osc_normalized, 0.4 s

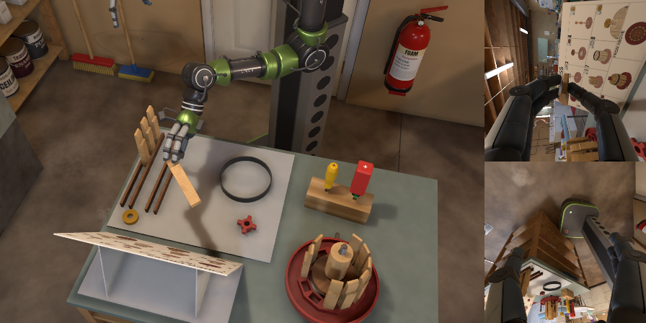R 389 -379 230, -19 25 -95, -96 -27 12, 126, tips 0 -75 146, 12 74 147, -12 74 147. L 572 327 277, 75 65 -15, -10 -11 -99, 6, tips 0 10 145, 12 -13 146, -12 -12 146. Base. Camera 802 1046 1233, -32 -51 -80, -85 52 0

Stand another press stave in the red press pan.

[0.000, 0.000, 0.000, 0.000, 0.000, 0.000, -1.00, 0.000, 0.000, 0.000, 0.000, 0.000, 0.000, 0.000, 0.000, 0.000, -0.198, 0.268, -0.056, 0.394, 0.540, -0.403, 1.00, 0.000, 0.000, 0.000, 0.000, 0.000, 0.000, 0.000, 0.000, 0.000, 0.000, 0.000, 0.000]
